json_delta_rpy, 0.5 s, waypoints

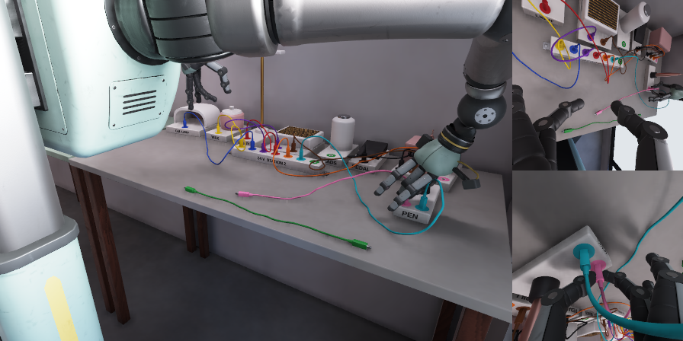R 504 -456 833, 6 41 -91, -89 44 14, 4, tips 0 -9 142, 23 77 145, 0 12 145, -23 77 145. L 481 75 1024, 32 -46 -83, 0 -87 49, 40, tips 0 29 145, 23 -102 129, 0 -28 146, -23 -103 129. Base. Camera -255 -529 1180, 77 50 -39, 54 -84 -1

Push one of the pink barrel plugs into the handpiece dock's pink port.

{"right": {"position": {"x": 0.1, "y": -0.8, "z": 1.0}, "rotation": {"roll": -0.3, "pitch": 0.3, "yaw": -0.2}, "grip": 0.00, "thumb": {"thumb_x": 0.0, "thumb_y": 35.9, "thumb_z": -26.2}, "index": {"index_x": 0.0, "index_y": 0.1, "index_z": -0.1}, "middle": {"middle_x": 0.0, "middle_y": -51.9, "middle_z": -46.1}, "ring": {"ring_x": 0.0, "ring_y": 0.1, "ring_z": -0.1}}, "left": {"position": {"x": 1.5, "y": -1.4, "z": -0.5}, "rotation": {"roll": 0.1, "pitch": 0.1, "yaw": 0.0}, "grip": 0.32, "thumb": {"thumb_x": 0.0, "thumb_y": 0.8, "thumb_z": 0.0}, "index": {"index_x": 0.0, "index_y": -0.1, "index_z": -0.1}, "middle": {"middle_x": 0.0, "middle_y": 0.4, "middle_z": 0.6}, "ring": {"ring_x": 0.0, "ring_y": -0.1, "ring_z": -0.1}}}
